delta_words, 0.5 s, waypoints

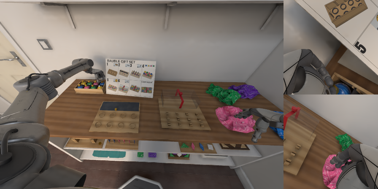R 491 415 230, 0 100 0, 24 0 97, 104, tips 9 -10 133, 25 112 135, 6 113 135, -11 113 131. L -380 504 743, 1 100 0, -52 1 -86, 0, tips 18 -42 121, 19 -60 122, 7 -47 73, -11 -45 64. Base. Head 14 42. Camera 1374, 0 67 74, 100 0 0

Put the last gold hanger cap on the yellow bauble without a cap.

R right 0t500500500i500500500r500500500 L right 9 up 73 near 24 cw 8 open 14t498513501i498488502m499500506r500502507 B500500500
